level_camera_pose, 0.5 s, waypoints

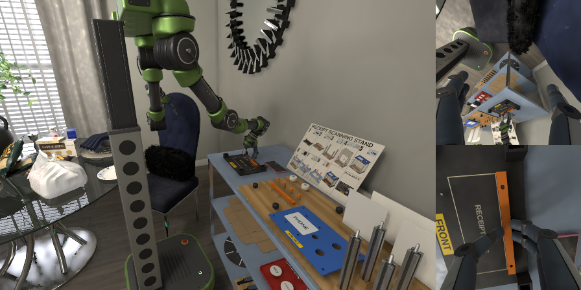R 197 546 1240, 5 99 15, 95 -9 31, 8, tips 0 -14 145, 12 11 146, -12 11 146. L -364 329 1566, 28 94 -18, 55 0 83, 126, tips 0 75 145, 12 -74 147, -12 -74 147. Base. Camera 582, -1 34 94, 100 2 0
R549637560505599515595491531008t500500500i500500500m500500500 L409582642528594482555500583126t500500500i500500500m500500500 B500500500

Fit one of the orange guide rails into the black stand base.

R549638560505599515595491531000t500518492i500484492m500484492 L409582641528594482555500583126
